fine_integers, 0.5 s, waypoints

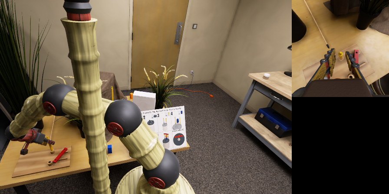R 462 595 110, 52 -13 -84, -25 -97 0, 34. Base. Camera -303 134 943, 83 -13 -54, -11 -99 7
46225,59465,10985,29294,-3717,8511,3402,0,0,0

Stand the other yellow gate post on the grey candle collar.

46239,59458,10979,29293,-3719,8518,4,1,-1,0
